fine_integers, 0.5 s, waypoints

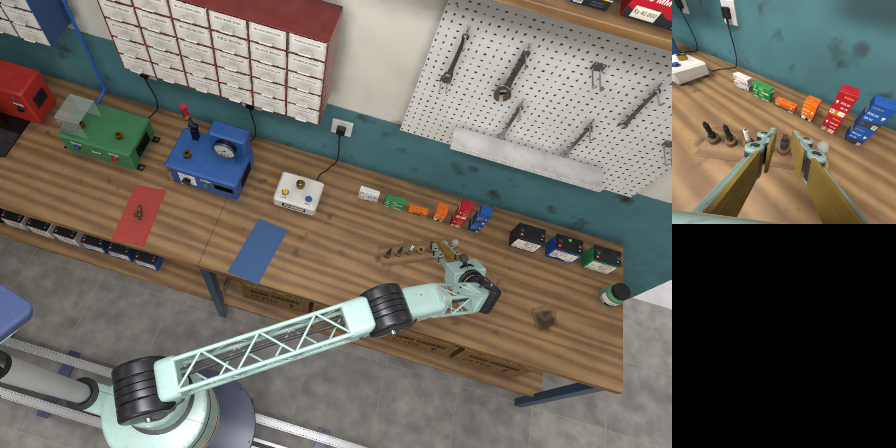R 843 -749 122, 69 37 -63, 46 -89 -2, 29. Camera -23 -378 1818, 44 3 -90, 27 -96 11
84314,-74852,12162,-25817,-6173,-12251,2867

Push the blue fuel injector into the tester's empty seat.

85567,-74670,7356,-25875,-6041,-12609,2867
